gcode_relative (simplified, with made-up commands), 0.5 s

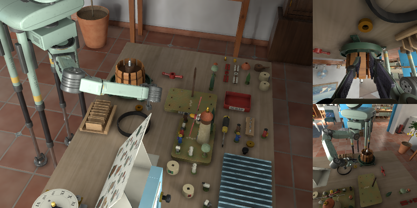R 584 175 103, -75 33 -58, -41 -91 1, 22. Base. Camera 1572 -805 1251, -49 56 -66, 74 67 2

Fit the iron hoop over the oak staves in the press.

G91 G1 X76.7 Y-32.3 Z-25.2 A-18.3 B-34.7 C9.9 S22.2
